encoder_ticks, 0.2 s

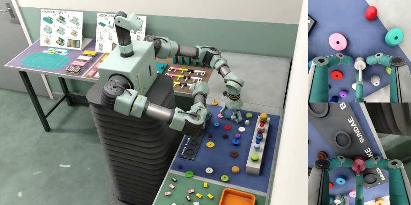R joints 69 -4 -98 98 -146 106 131, 340 115 18, 0 0 -100, -49 87 0, 29, tips 0 -25 133, 18 11 133, -19 11 133. L joints 60 39 -74 95 -148 107 94, 495 217 8, 0 0 -100, 26 96 0, 36, tips 0 26 133, 23 -13 133, -22 -13 133. Torso joints 391. Base. Camera 732 -1162 1262, -36 70 -62, 92 37 -11
2830,2003,938,3166,391,3252,3539,29,0,-25,133,18,11,133,-19,11,133,2726,2488,1202,3134,364,3267,3122,36,0,26,133,23,-13,133,-22,-13,133,391,0,0,2048

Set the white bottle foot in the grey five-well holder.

2829,2003,937,3166,390,3252,3539,15,0,-10,124,1,0,120,-1,0,120,2725,2488,1203,3134,363,3266,3123,34,0,24,133,21,-12,132,-21,-12,133,391,0,0,2048
